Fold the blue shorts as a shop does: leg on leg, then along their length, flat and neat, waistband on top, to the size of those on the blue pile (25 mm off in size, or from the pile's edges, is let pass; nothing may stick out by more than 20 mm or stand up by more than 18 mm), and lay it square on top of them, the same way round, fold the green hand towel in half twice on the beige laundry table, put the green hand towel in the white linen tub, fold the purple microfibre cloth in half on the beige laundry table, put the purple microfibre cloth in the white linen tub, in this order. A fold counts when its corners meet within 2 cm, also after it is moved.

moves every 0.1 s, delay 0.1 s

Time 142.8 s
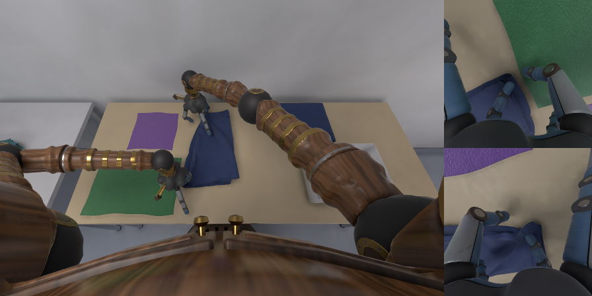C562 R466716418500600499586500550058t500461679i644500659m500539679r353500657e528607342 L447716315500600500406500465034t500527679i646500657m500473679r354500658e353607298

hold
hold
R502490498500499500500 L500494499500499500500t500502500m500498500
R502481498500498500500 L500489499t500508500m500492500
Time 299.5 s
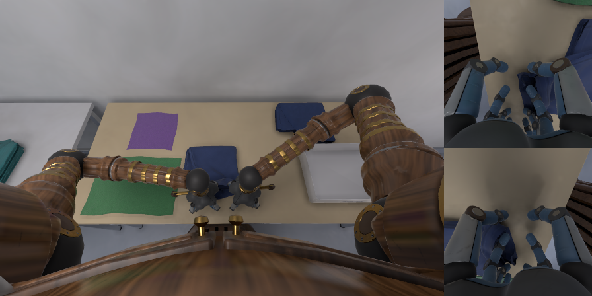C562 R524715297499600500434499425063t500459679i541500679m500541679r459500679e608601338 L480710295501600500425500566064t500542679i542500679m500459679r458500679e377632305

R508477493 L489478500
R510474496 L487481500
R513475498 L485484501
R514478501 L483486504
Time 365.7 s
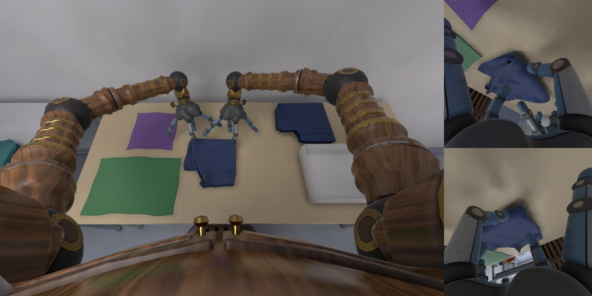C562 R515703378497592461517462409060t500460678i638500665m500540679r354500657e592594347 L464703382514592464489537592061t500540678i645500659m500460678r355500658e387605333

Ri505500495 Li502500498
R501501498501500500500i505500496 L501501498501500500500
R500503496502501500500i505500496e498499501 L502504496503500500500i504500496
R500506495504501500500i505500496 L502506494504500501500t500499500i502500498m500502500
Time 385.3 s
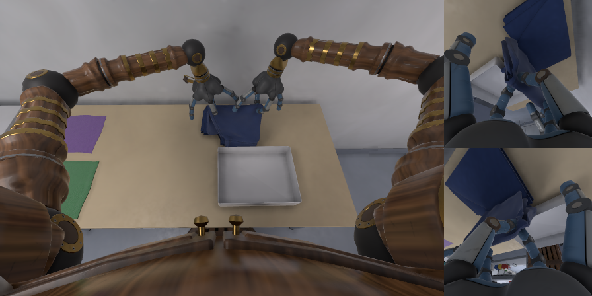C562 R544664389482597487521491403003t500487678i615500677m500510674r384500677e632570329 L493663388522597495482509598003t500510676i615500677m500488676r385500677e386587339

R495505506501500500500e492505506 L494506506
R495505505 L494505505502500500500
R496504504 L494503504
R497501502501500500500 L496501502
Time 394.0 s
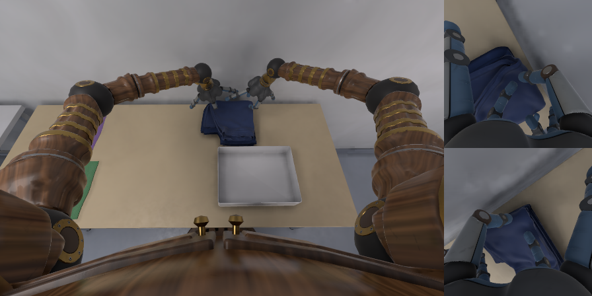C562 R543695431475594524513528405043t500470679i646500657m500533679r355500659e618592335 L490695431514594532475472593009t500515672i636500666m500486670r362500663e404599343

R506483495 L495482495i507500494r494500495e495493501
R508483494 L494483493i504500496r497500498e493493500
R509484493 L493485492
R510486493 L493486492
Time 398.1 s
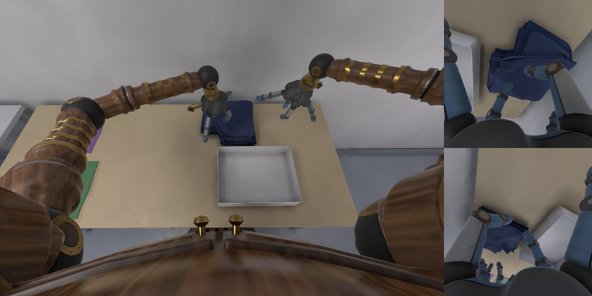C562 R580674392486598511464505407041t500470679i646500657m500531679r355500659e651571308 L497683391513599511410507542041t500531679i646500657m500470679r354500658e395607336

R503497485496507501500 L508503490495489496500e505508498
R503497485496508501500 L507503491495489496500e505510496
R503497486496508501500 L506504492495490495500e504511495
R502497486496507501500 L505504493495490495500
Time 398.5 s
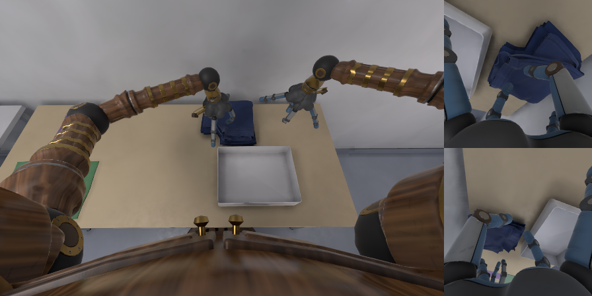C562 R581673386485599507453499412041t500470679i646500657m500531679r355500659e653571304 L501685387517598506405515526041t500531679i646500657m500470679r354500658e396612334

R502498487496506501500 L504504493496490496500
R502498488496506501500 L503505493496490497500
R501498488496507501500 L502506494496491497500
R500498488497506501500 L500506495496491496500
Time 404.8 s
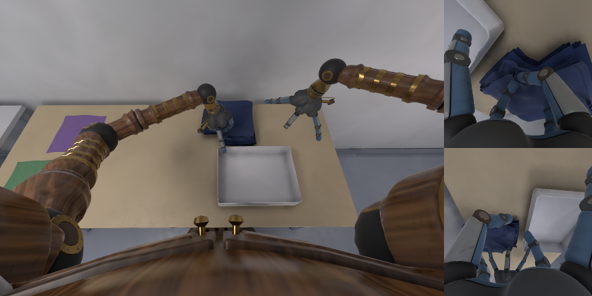C562 R583672376482598499436488424041t500470679i646500657m500531679r355500659e657571298 L503703384526597500403526499001t500512675i621500675m500491673r384500677e398626326

Li497500501
Li498500501
Li498500501
L499499498
L498496495
L496493491
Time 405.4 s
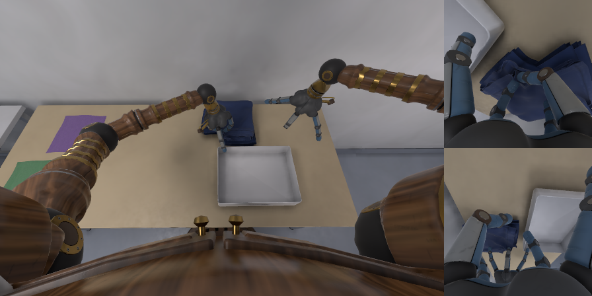C562 R583672376482598499436488424041t500470679i646500657m500531679r355500659e657571298 L503702384526597500403526499001t500512675i616500677m500491673r384500677e398626326

L495495491500500497500
L496498492500500495500
L496500493500500494500
L496500493500500494500
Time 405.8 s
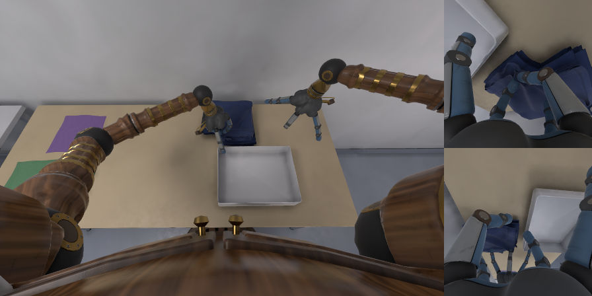C562 R583672376482598499436488424041t500470679i646500657m500531679r355500659e657571298 L502701380530595500405530499001t500512675i616500677m500491673r384500677e394628323

L496500494500500494500
L497500494500501494500
L497500495500500494500
L497500496500500494500
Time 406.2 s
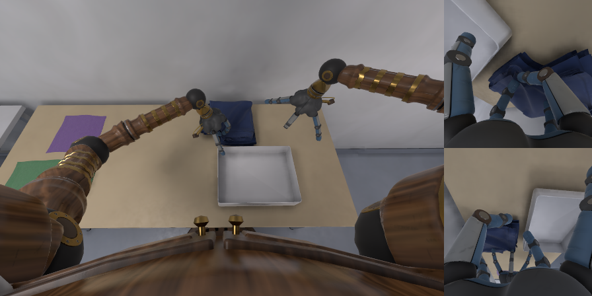C562 R583672376482598499436488424041t500470679i646500657m500531679r355500659e657571298 L501701378539592500408539499001t500512674i616500677m500491673r384500677e390631317

L497500496500500494500
L497500497500500494500
L498500498501500494500
L498501498500500495500
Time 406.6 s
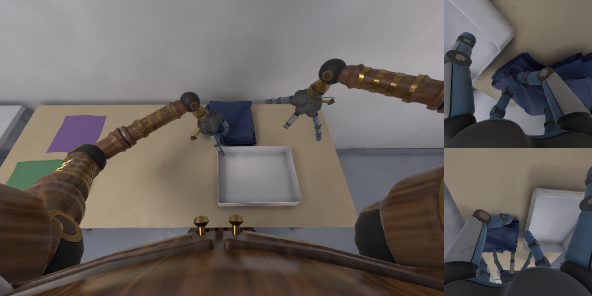C562 R583672376482598499436488424041t500470679i646500657m500531679r355500659e657571298 L501701377547588500412547499001t500512674i616500677m500491673r384500677e387635311

hold
hold
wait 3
L498500499
hold
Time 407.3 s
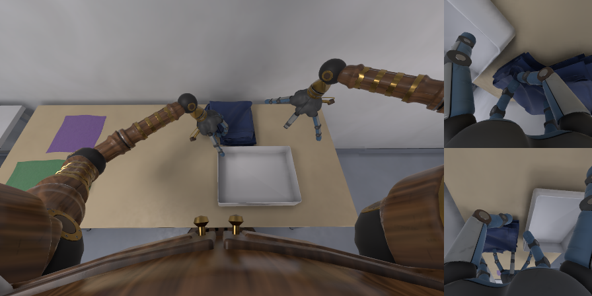C562 R583672376482598499436488424041t500470679i646500657m500531679r355500659e657571298 L501701377550587500413550499001t500512674i616500677m500491673r384500677e387637309

hold
hold
L500500498t500489493i502500498m500516489r498500499
L500502498t500481487m500526479
L500503497t500480486i501500499m500527478r499500500
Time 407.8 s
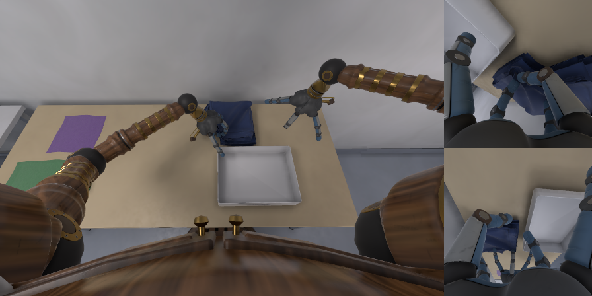C562 R583672376482598499436488424041t500470679i646500657m500531679r355500659e657571298 L501702377550587500413550499000t500511674i616500677m500491673r383500676e387637308

L500503497r501500501
L500502497i499500501
L500502497t500483488m501525481r502500501
Lt500486491i498500501m501521485e500498503
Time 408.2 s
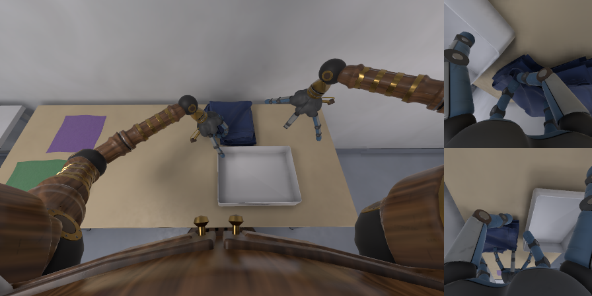C562 R583672376482598499436488424041t500470679i646500657m500531679r355500659e657571298 L501704376550587500413550499000t500510674i617500676m499491673r383500677e387637308

L500499498t500487492i499500500m500519487
L500498499t500492495i507500497m500513492r493500496
L499498499t500503501i520500489m500498501r483500491
L499498499t500511504i522500487m501488505r478500486
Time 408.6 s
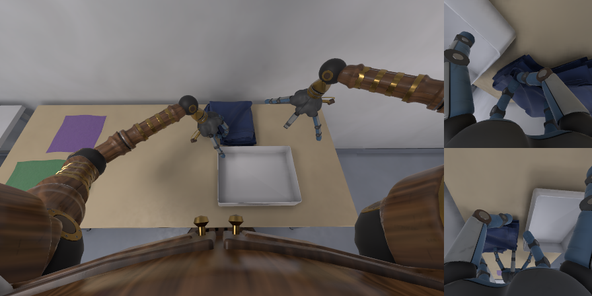C562 R583672376482598499436488424041t500470679i646500657m500531679r355500659e657571298 L501703376550587500413550499000t500511675i620500675m499491673r380500675e387637308

L499497499t500511504i522500484m501486506
Lt500511503m500486505r485500489
L498496499i507500494m500493502r491500493
L497489500t500502500r494500495
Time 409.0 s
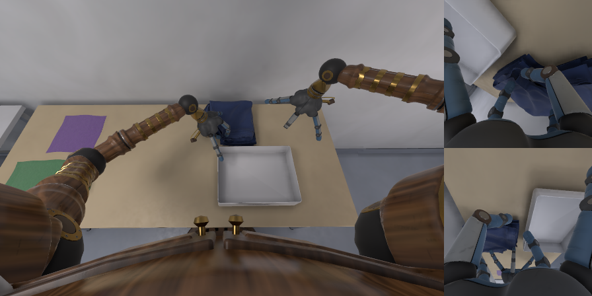C562 R583672376482598499436488424041t500470679i646500657m500531679r355500659e657571298 L501703376550587500413550499027t500524679i645500659m500477679r357500660e387637309

L496481501t500499500m500500499
L496481501500500503500m500501500r499500499
L497484501500500506500
L498486501500500508500t500497498i499500501m500505498r502500502
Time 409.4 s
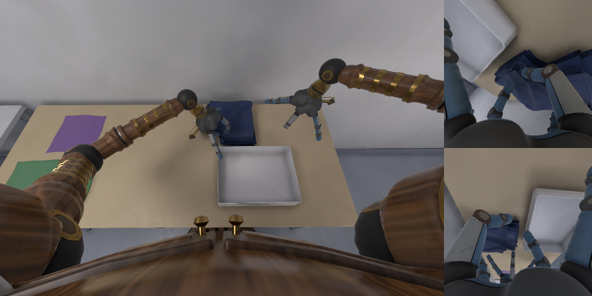C562 R583672376482598499436488424041t500470679i646500657m500531679r355500659e657571298 L500696377547588500412547499028t500524679i645500658m500476679r354500657e385634310

L498487501500500510500t500498500i501500500m500502500r500501500
L498490500500500510500t500496498i499500501m500506497r501500501
L498492500500500509500t500500501i500500499m500500501r499500499
L498495500500500508500t500498499i499500500m500503498r500499500
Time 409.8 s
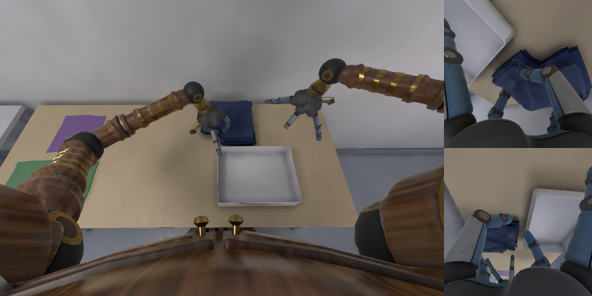C562 R583672376482598499436488424041t500470679i646500657m500531679r355500659e657571298 L499691378534594500406534499020t500520678i644500659m500481677r355500658e387627318

R499498499 L499497500500500507500t500493497i499500501m500510495r505500505
Re498497504 L499498499500500505500t500499500i504500496m500501500r499500500
Lt500497499i503500497m500506498r503500503
Lt500505502i505500495m500493503r498500498
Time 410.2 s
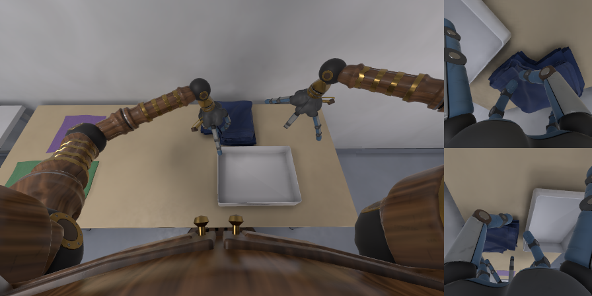C562 R583672376482598499436488424041t500470679i646500657m500531679r355500659e657571298 L498690378525597500403525499013t500517677i641500662m500485676r355500659e390623324

Lt500503502i503500497m500494503
R499499499 L501499499t500503502i503500497r497500497
L510500499r496500496
L518502499i503500497e515499510
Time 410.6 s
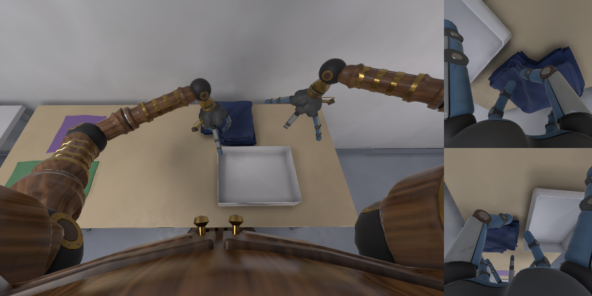C562 R583672376482598499436488424041t500470679i646500657m500531679r355500659e657570298 L499691378525597500403525499021t500521679i639500664m500480678r357500660e391623324

L521505499e517499511
L519507499i505500496
L513508498
L506510498i506500495
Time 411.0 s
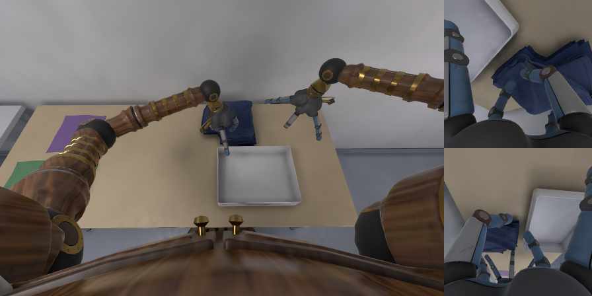C562 R583672376482598499436488424041t500470679i646500657m500531679r355500659e657570298 L508693378525597500403525499022t500521679i639500664m500479679r357500660e397623328

L501513498i505500496
L499515498i504500496
L498511498
L497506499i502500498
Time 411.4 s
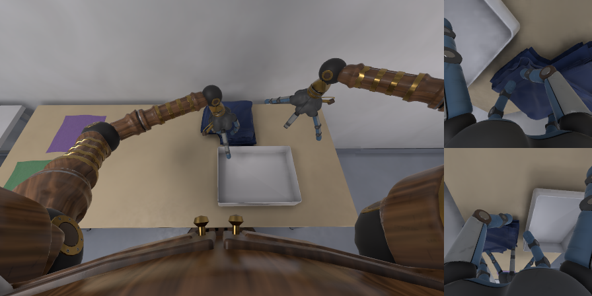C562 R583672376482598499436488424041t500470679i646500657m500531679r355500659e657570298 L509699377525597500403525499022t500521679i644500659m500479679r357500660e400626327

L496505499
L496505498
L496505498
L495505499
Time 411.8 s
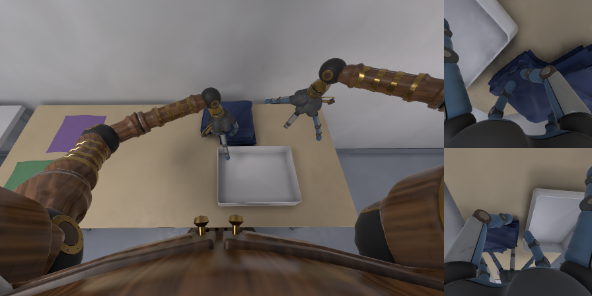C562 R583672376482598499436488424041t500470679i646500657m500531679r355500659e657570298 L508702377525597500403525499022t500521679i646500657m500479679r357500660e399627325

L495505499
L495505499
L495505499
L495505499
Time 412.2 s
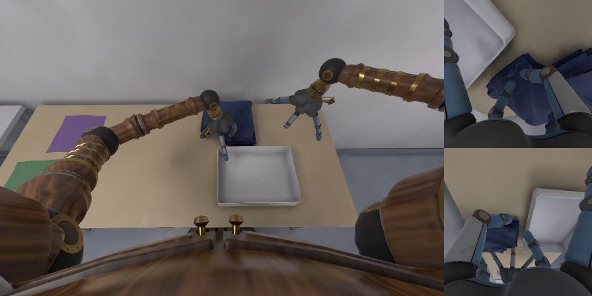C562 R583672376482598499436488424041t500470679i646500657m500531679r355500659e657570298 L506704377525597500403525499021t500520678i646500657m500479679r357500660e398628324

L494505499t500502501
L494505499
L495504499
L496504498t500505502
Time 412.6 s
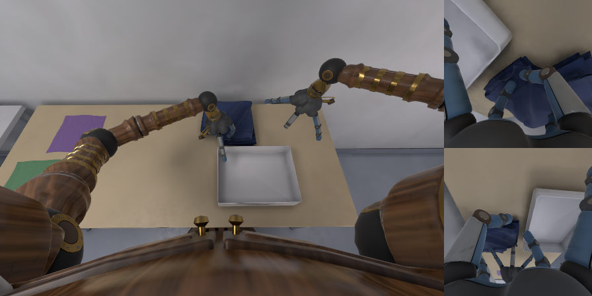C562 R583672376482598499436488424041t500470679i646500657m500531679r355500659e657570299 L504706377526597500403526499018t500517677i646500657m500479679r357500660e397629323

L497504498t500506503
Lt500508504
L498502499t500509505
Lt500511505
Lt500511506
Lt500512506
Lt500513506
Lt500514506
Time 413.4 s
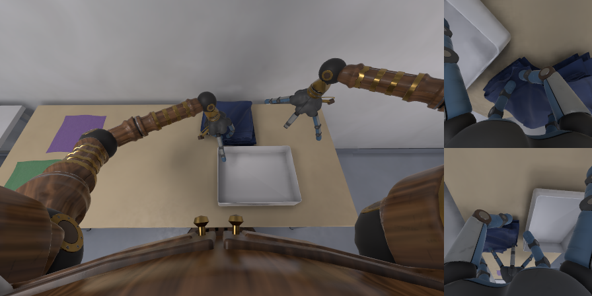C562 R583672376482598499436488424041t500470679i646500657m500531679r355500659e657570299 L504706378526597501403526499019t500517677i646500657m500479679r357500660e397629323

Lt500514506
Lt500515506
hold
L498500498t500516507
L497494498e499495504
L497488499t500514506
L497484499
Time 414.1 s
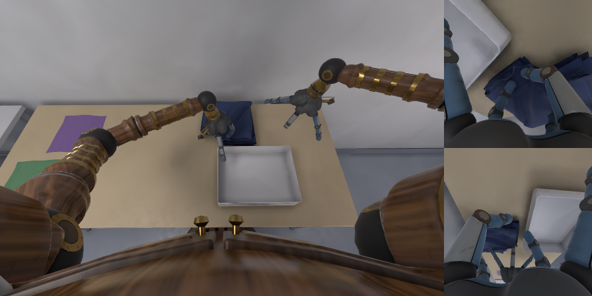C562 R583672376482598499436488424041t500470679i646500657m500531679r355500659e657570299 L503705377525597500403525499027t500525681i646500657m500479679r357500660e396628323

L497482499t500501500
L496482498t500493497
L494482499t500489496
L492483500t500491496
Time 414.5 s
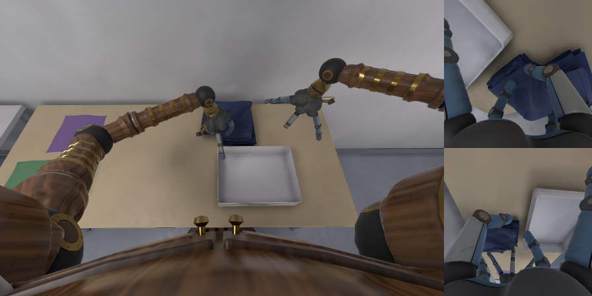C562 R583672376482598499436488424041t500470679i646500657m500531679r355500659e657570298 L502698377525597500403525499032t500531683i646500657m500479679r357500660e394626324

L490484500t500495498
L489486501t500498499
L492490500
L496496499
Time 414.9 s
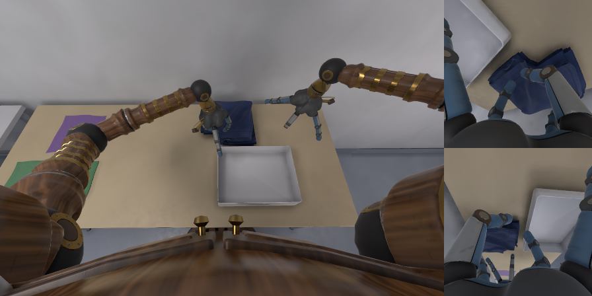C562 R583672376482598499436488424041t500470679i646500657m500531679r355500659e657570298 L498691378525597501403525499023t500522679i646500657m500479679r357500660e390623324

hold
hold
hold
R494499504499504499500t500501499m500498499r499500499 L499499503500499500500t500498499m500503499r497500498
R489500509499507499500t500505498i498500503m500493497r501500501 L498498507500498501500t500494497i496500503m500507496r499500499
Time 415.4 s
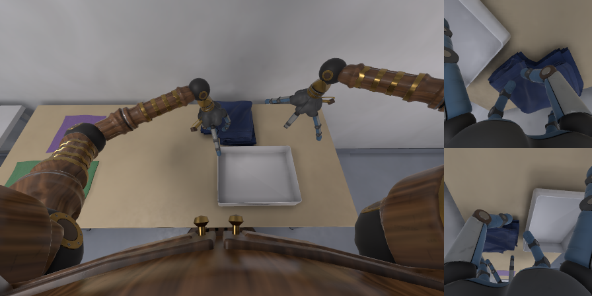C562 R583672376482598499436488424041t500470679i646500657m500531679r355500659e657570298 L498690378525597500403525499023t500521679i646500657m500479679r357500660e390623324

R486501511499508499500t500504500i501500500m500496500r499500499 L498498509500498502500t500499499i500499500m500501499r498500498e506493509
R486502512499509499500t500501500i499500501m500498499r499500499 L498499509500497502500t500497499i498500502m500504498r502500501e506493509
R485502512499509499500t500499501i501500499m500502501r498500498 L498499509500497501500t500501502i502500498m500498503r499500499
R485503512499510500500t500503501m500498501 L498498509500497501500t500501501m500498501
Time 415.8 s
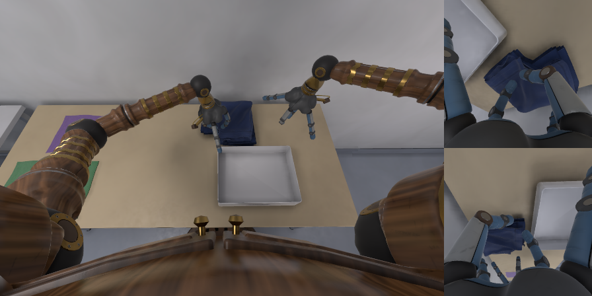C562 R578673381484599499427487433033t500473678i645500658m500526678r356500659e653571305 L497690382523597501403523495016t500518677i645500659m500483677r356500659e392621326

R484504512499510500500t500503501i501500499 L498498510500497502500t500497498i498500501m500504498r501500501
R483504513499510499500t500506500m500495500 L498499510500497502500t500496501i501500499m500503501r499500499
R482505513499510499500t500505500m500495500e482504522 L499499511500497502500t500497501
R482506513499511499500t500505500m500493500 L498499511500496502500t500497502m500502502
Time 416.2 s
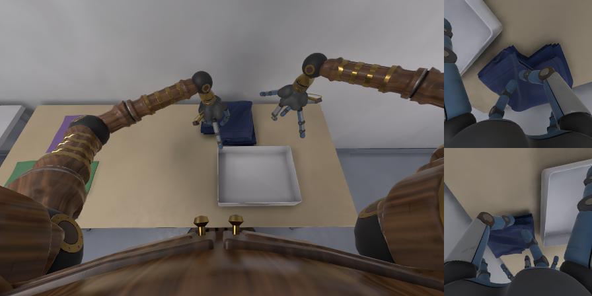C562 R571675387484599499417486446028t500476679i646500657m500524679r356500660e648574312 L497690387521598501403521491011t500516678i644500659m500485677r356500659e394619329

R481506512499511499500t500505500m500496500 L498499511500496503500t500498499m500502499
R481507512498511499500t500505500m500495500 L498499511500496503500t500494497i497500503m500508496r504500503
R481507512498511499500t500505500m500495500 L499499511500497502500t500495500i501500500m500505500r499500500
R481507512499511499500t500505500m500495500 L499499511500497502500t500497501r499500499
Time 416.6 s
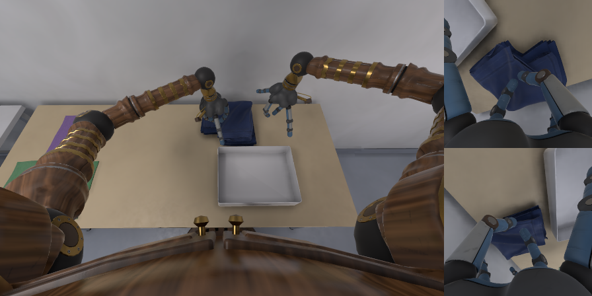C562 R564678393485599499409486461015t500483679i646500657m500519679r356500660e641577320 L496690392516599502403516485004t500512678i645500658m500488678r355500658e398617332

R480508511499511499500t500505500m500495500 L499499511500497502500t500498501m500502501
R480508511499511499500t500505500m500495500e480508516 L499499511501497501500t500499500m500501500
R481509510500511500500t500505500m500494500e481507515 L499500510t500496498i498500501m500506497r502500502
R481510510500511500500t500505500m500494500 L498501510t500491495i495500504m500512493r505500504
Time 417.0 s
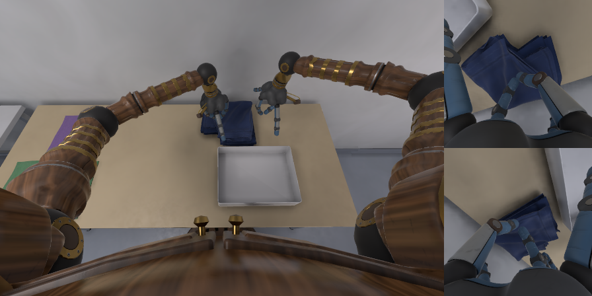C562 R555682399486599498404486478003t500490679i646500657m500513679r356500660e633580327 L496690397514599502403514481000t500509679i646500657m500491679r354500658e402616334

R481511509500510500500t500502499m500497498 L498503510t500488493i492500506m500518489r508500506
R482511508499510500500t500507497i497500503m500491495r499500499 L499503509500500500500t500494497i492500506m500509495r508500506
R483512508499510500500i492500506m500490495r505500504 L499503508t500498499i492500506m500503498r508500506
R483512507500509500500t500504498i492500506m500494497r505500504 L499503508t500499499i492500506r507500505
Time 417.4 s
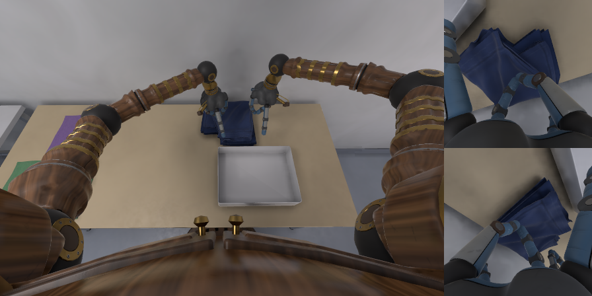C562 R548688404486599499401486494000t500493679i646500658m500509679r357500660e626584332 L496691402514599502403514480000t500507678i638500663m500492678r362500663e404615336

R484511506500508500500t500504498i492500506r503500503 L499504507m500503498r506500504e508496505
R487509505500507500500t500503498i495500504m500495497r499500499 L499503506i495500503r504500503
R492505502500504500500i495500504m500494497 L499501503i498500501
Rr499500499 Li500501500r500500501
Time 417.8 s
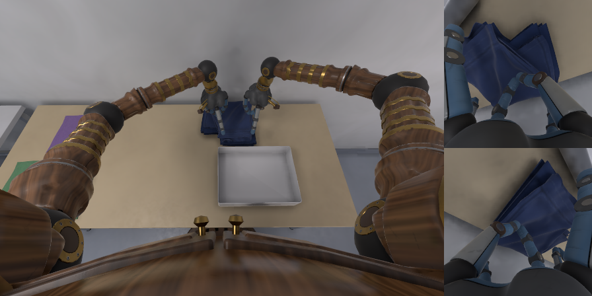C562 R541693407486599500401486507000t500493679i636500665m500509679r363500665e619589335 L496693406514599502403514480000t500508678i630500669m500492678r369500669e407614337

R499498499r502500502 Li502500499m500503498r499500500
Ri499500501m500495497r503500502
R499499499i499500501 L500500499r500500499
R498500499502500500500t500503498r501500500 L500501500502500500500r499500499
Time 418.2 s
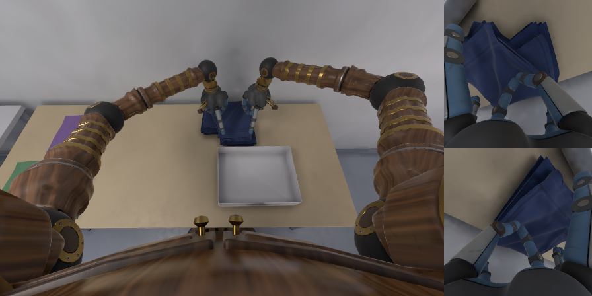C562 R541694407486599500401486508000t500493679i633500668m500509679r364500666e619589336 L496693406514599502403514480000t500508678i631500669m500492678r369500669e407614337

R497501499504500500500r502500501 L500501500504500500500r500500499
R497502498505500500500r503500502 L501501499504500500500
R498502498505500500500e500499501 L501502499505500500500
R498503499505500500500t500502498m500496497e499500501 L501502500505500500500
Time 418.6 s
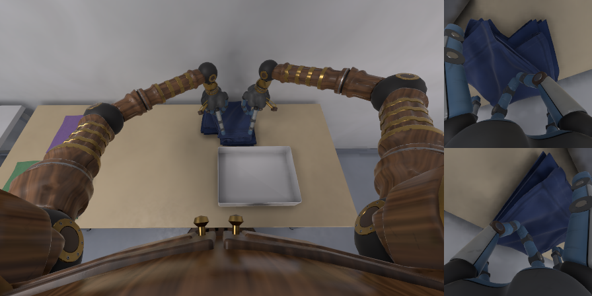C562 R540694408486599505401486507000t500493679i632500669m500509679r367500667e620589335 L497694407514599506403515481000t500508678i631500669m500491678r369500668e406615336

R497502499505500500500 L500503500505500500500
R496502499505500500500 L500503500505500500500
R497503499505500500500 L501502499505500500500
R497502498505500500500 L501501499505500500500
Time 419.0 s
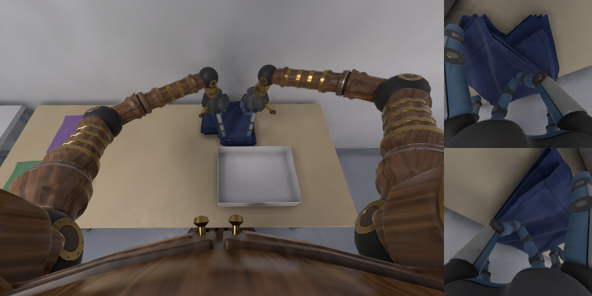C562 R539696408486598512401485506000t500493678i632500669m500509678r368500669e621589334 L497696407514598514403516482000t500508678i631500669m500491678r369500668e404617335

R497501498504500500500 L501502499504500500500
hold
L499500499501500500500
hold
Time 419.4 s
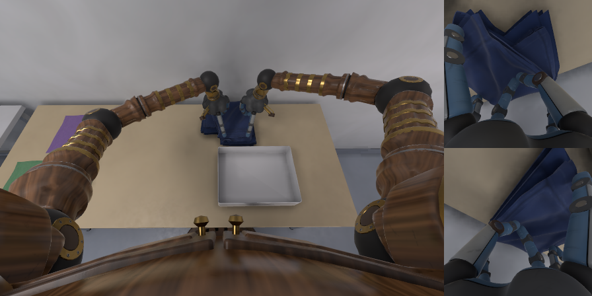C562 R538697408486598517401485505000t500493678i632500669m500509678r368500669e622590333 L498697408514597519403517483000t500508678i631500669m500491678r369500668e404618334

hold
Rm500497498
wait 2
R499499500502500500500 L499499500501500500500
R498500502503500500500 L498499501503500500500
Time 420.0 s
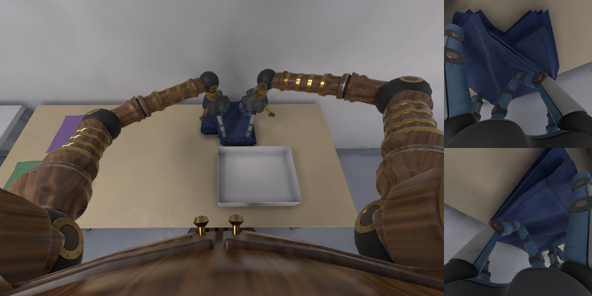C562 R538697408486597518401485505000t500493678i632500669m500509678r368500669e622590333 L498697408513597520403517483000t500508678i631500669m500491678r369500668e403618333

R498500502503500500500 L497499501504500500500
R498499502504500500500 L497500501504500500500
R499499501504500500500t500507496i501500499m500489494r499500499 L498500501504500500500
R499500500504500500500t500518488i500500499m500474482r501500500 L499500500504500500500
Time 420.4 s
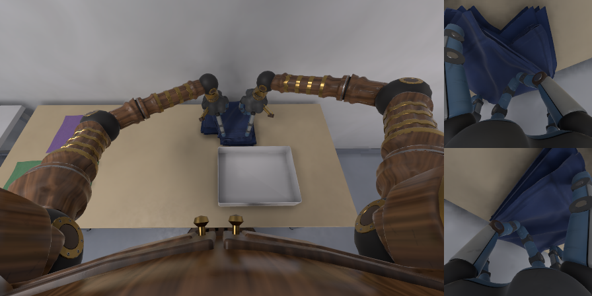C562 R537697410486596523401485504000t500493678i632500669m500509678r368500669e623590332 L497697409513596525403518484000t500508678i631500669m500491678r369500668e402619332

R499503500503500500500t500528480i497500502m500461468r505500503 L499503499
R500506499t500528479i492500505m500461467r508500505 L499506499501500500500
R500508499i492500505m500461467r508500505 L499509499
R500509498t500528480i492500504r509500505 L500510499t500488492i501500499m500518488r499500500e504501501
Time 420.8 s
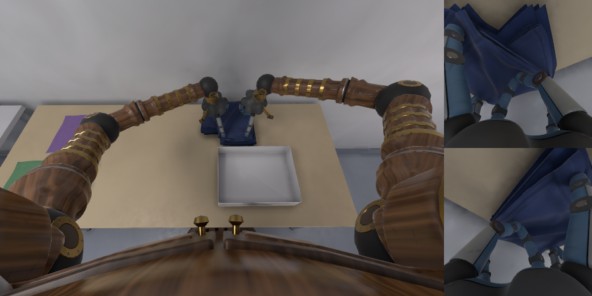C562 R538699410486596526401485504000t500495677i627500671m500507677r374500672e623592332 L497699410513595528403518485000t500508678i631500669m500491678r369500668e401620331

R500506499i494500503m500460467r507500504 L501506500t500478484i498500501m500532476r501500502
R502502500i493500503r506500503 L501501500t500473479i493500504m500538467r505500503
R504500500t500528479i492500504 L503499499i492500505m500538468r508500505
R505500500m500459466e500498501 L504499499t500473481i492500505r508500505
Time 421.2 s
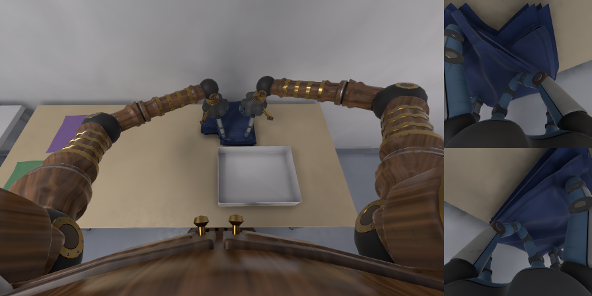C562 R538701410486596525401484504000t500495678i622501674m500508678r382500676e623594331 L497701410514595528403518485000t500506677i629500670m500493677r372500671e402620332

R505499500r502500500 L505500500i492500505r509500505
R505499500 L505500500i491500504r506500503
R505500500 L505499499t500474480i492500504
R505500499 L504499499i493500504r503500501
